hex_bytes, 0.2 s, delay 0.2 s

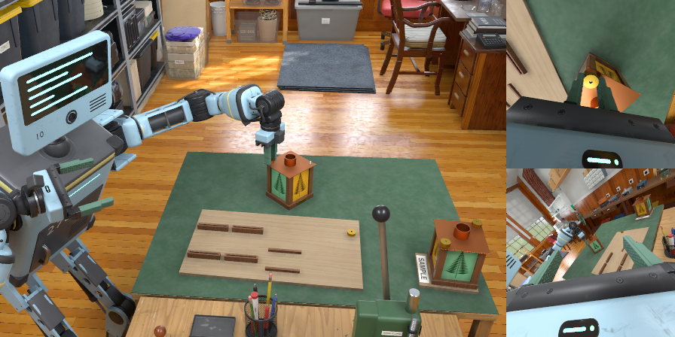R -360 613 901, 82 7 57, 51 35 -78, 110. L 42 874 1407, 1 100 0, 55 0 83, 24. Base. Camera 1028, -1 54 84, 100 2 0

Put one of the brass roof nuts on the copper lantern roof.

800800800800800800000800800800800800800A46800800800
